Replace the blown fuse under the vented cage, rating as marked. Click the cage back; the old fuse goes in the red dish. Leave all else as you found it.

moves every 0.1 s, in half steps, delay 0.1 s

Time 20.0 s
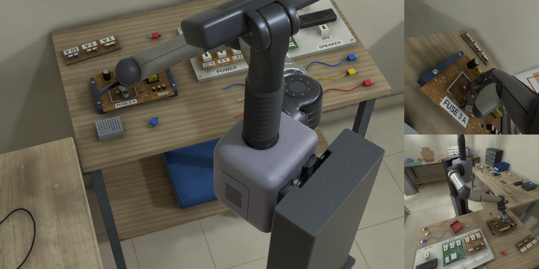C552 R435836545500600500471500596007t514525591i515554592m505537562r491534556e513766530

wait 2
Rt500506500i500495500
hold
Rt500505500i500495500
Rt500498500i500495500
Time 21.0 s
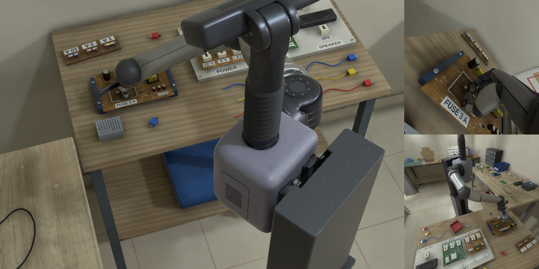C552 R435836545500600500471500596001t514527591i516546592m505536562r491534556e513766530

Rt501509497i501494496m500500498r500500498
Rt501512495i502490494m500500497r500500497
Rm500500497
Ri502490494m500500497r500500498
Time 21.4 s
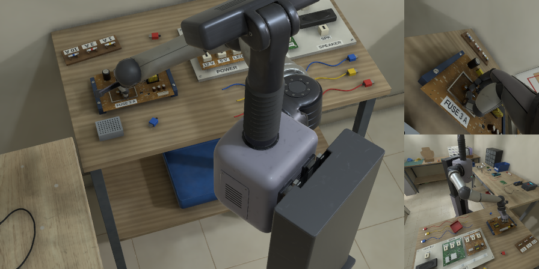C552 R435836545500600500471500596000t515531589i516544591m505537560r491534554e513766530

R499494498r500500498
R499486498t502509496m500500497r500500498
R499476498r500500498
R499464498t502510495i502489494m500500497r500500498
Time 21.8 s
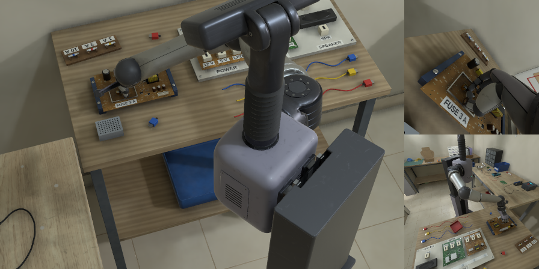C552 R435835545500600500471500596000t515531590i516544591m505537557r491534551e514765530

R501456498
R501446498m500500498r500501498
R499450496
R499466498
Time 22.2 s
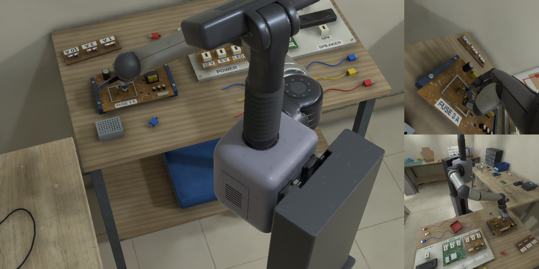C552 R435827545500600500471500596000t515531590i516543592m505537554r491534549e515761531

Rt501511494i502490493m500501499r500501499e504502501
hold
hold
hold
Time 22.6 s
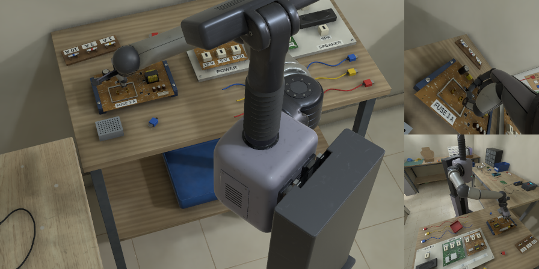C552 R435825545500600500471500596000t514531590i516543592m505537553r491535548e515761531

Rt502511494r500501499
R505496497t502510495i502491493
R531490498t502508496i501492494
R563484502t502507496i501493495
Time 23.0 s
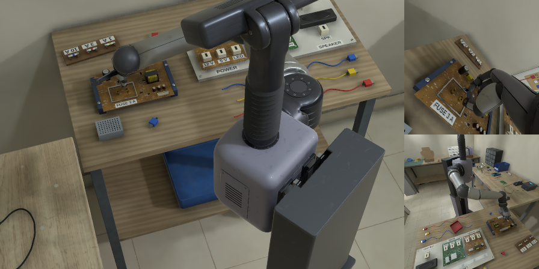C552 R435825545500600500471500596000t514531590i516544592m505538553r491536547e517761531

R599484505t502506497
R624486506i500494496
R638490506
R642494505t502505498i497495497
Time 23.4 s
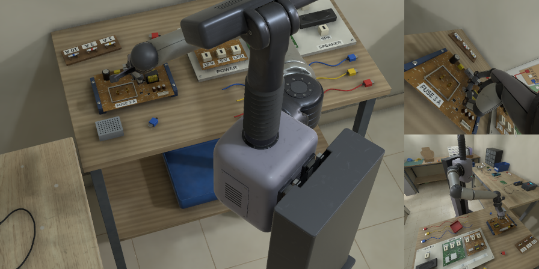C552 R451822546499600500471499596000t514531590i519543592m505538553r491536547e534759535

R642498505i498495497e643498493
R642498505e648504479
R642500505i501495497
R642498505
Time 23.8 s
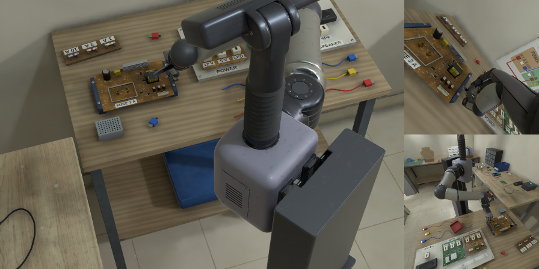C552 R475822548499600500471499596000t515531590i516544592m505538553r491536547e559759533

R642498505i501496497
R642498505
R642498505
R642500505
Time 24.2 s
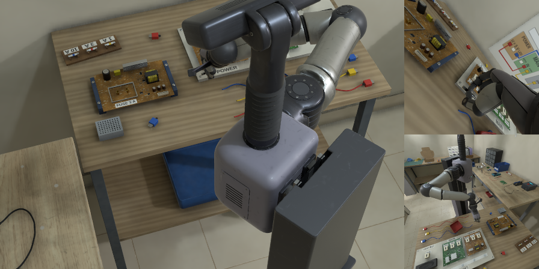C552 R499822550499600500471500596000t515531590i516544592m505538553r491536547e583759521

R641500508
R636504507e596492379
R624518506e571486394
R605536505
